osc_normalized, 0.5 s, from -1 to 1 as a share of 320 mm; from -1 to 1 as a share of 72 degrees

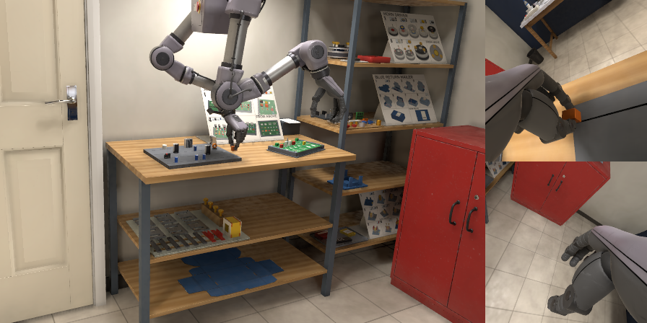R 313 -287 283, -21 -5 -98, 98 0 -21, 60, tips 15 9 125, 24 84 126, 5 84 125, -14 85 122, -36 84 110. L 127 177 58, 0 0 -100, -55 84 0, 2, tips 14 -34 123, 21 -58 125, 5 -43 64, -12 -41 56, -27 -39 52. Base. Camera -387 -1779 564, 26 93 -27, 96 -26 6

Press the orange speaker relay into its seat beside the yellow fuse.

[0.000, 0.000, 0.000, 0.000, 0.000, 0.000, -0.25, 0.000, 0.000, 0.000, 0.000, 0.000, 0.000, 0.000, 0.000, 0.000, 0.000, 0.000, 0.000, 0.000, 0.000, 0.000, 0.147, 0.039, 0.109, -0.009, 0.000, 0.014, 1.00, 0.000, 0.000, 0.000, 0.000, 0.000, 0.000, 0.000, -0.003, -0.002, -0.001, -0.007, -0.005, -0.001, -0.004, -0.005, 0.000, 0.000, 0.000]
